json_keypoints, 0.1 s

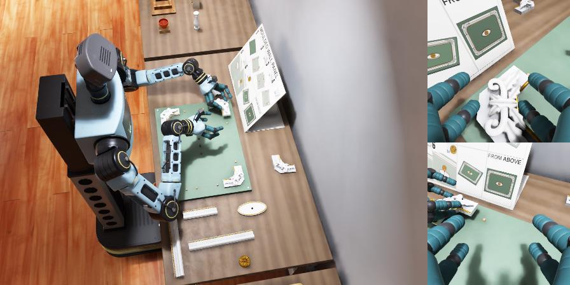R 450 29 148, 77 35 -54, 42 -91 1, 73, tips 19 -45 131, 19 45 131, -19 44 131, -19 -44 132. L 526 191 75, 59 -59 -56, -70 -71 1, 62, tips 19 39 131, 19 -39 131, -19 -30 132, -19 30 132. Base. Camera 299 -878 1486, 9 52 -85, 99 -16 1
{"right": {"points": [357.9, -13.5, 212.9, 430.2, 70.9, 148.1, 469.4, -13.6, 148.6], "thumb": [18.6, -44.6, 131.2], "index": [18.6, 44.7, 131.1], "middle": [-18.6, 44.2, 131.4], "ring": [-18.6, -44.4, 131.6]}, "left": {"points": [455.0, 261.8, 141.4, 496.5, 162.0, 75.0, 554.5, 220.5, 74.5], "thumb": [18.6, 39.3, 130.9], "index": [18.6, -39.2, 131.0], "middle": [-18.6, -30.1, 131.8], "ring": [-18.6, 30.1, 131.9]}, "base": [0.0, 0.0, 0.000]}

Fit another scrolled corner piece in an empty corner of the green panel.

{"right": {"points": [358.0, -13.6, 212.6, 430.6, 70.6, 147.9, 469.5, -13.5, 148.5], "thumb": [18.6, -44.1, 131.2], "middle": [-18.6, 44.6, 131.4], "ring": [-18.6, -44.8, 131.5]}, "left": {"points": [454.3, 262.7, 131.0, 495.6, 162.8, 64.5, 554.0, 221.6, 64.0], "thumb": [18.6, 39.5, 130.9], "index": [18.6, -39.7, 131.0], "middle": [-18.6, -10.4, 126.9], "ring": [-18.6, 10.4, 126.9]}, "base": [-0.1, 0.0, 0.000]}
